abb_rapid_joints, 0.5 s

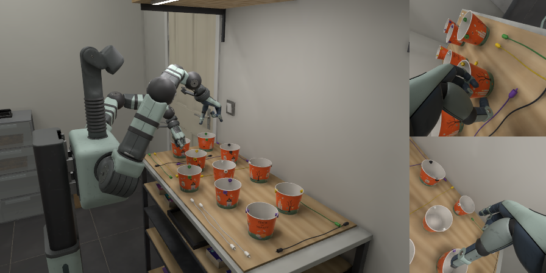R joints 152 0 62 75 70 -30 -16, 514 -3 333, 0 0 -100, 100 0 0, 61, tips 13 -11 103, 13 89 104, 5 36 63, -9 34 55. L joints 132 57 42 88 45 -48 -138, 504 312 102, 18 1 -98, -3 100 0, 13, tips 14 -21 91, 14 -58 91, 5 -36 62, -9 -34 56. Torso joints 704. Base. Camera -99 -1065 677, 46 83 -32, 88 -47 2
T_ROB_R: MoveAbsJ [151.5,0.4,62.3,75.3,69.6,-30.5,-15.7], vmax, fine, tool0;
T_ROB_R: g_MoveTo 60.6;
T_ROB_R: Set_thumb [12.7,-10.6,103.2];
T_ROB_R: Set_index [13.0,88.8,103.9];
T_ROB_R: Set_middle [5.0,36.5,62.7];
T_ROB_R: Set_ring [-8.5,33.8,55.5];
T_ROB_L: MoveAbsJ [132.2,57.1,42.0,87.5,45.4,-47.9,-138.3], vmax, fine, tool0;
T_ROB_L: g_MoveTo 13.5;
T_ROB_L: Set_thumb [14.1,-21.0,90.7];
T_ROB_L: Set_index [14.5,-57.7,91.4];
T_ROB_L: Set_middle [5.1,-36.5,62.4];
T_ROB_L: Set_ring [-8.6,-34.0,55.5];
Set_torso [703.9];
Set_base [0.0,0.0,0.0];

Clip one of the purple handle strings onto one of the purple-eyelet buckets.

T_ROB_R: MoveAbsJ [151.5,0.5,62.4,75.3,69.6,-30.5,-15.6], vmax, fine, tool0;
T_ROB_R: g_MoveTo 60.7;
T_ROB_R: Set_thumb [12.5,-10.3,103.3];
T_ROB_R: Set_index [12.8,88.9,104.2];
T_ROB_R: Set_middle [4.8,36.4,63.1];
T_ROB_R: Set_ring [-8.5,33.8,55.3];
T_ROB_L: MoveAbsJ [121.7,58.7,40.4,89.0,35.3,-41.7,-139.3], vmax, fine, tool0;
T_ROB_L: g_MoveTo 13.1;
T_ROB_L: Set_thumb [14.2,-20.9,90.7];
T_ROB_L: Set_index [14.6,-57.3,91.7];
T_ROB_L: Set_middle [5.1,-36.5,62.5];
T_ROB_L: Set_ring [-8.6,-34.0,54.8];
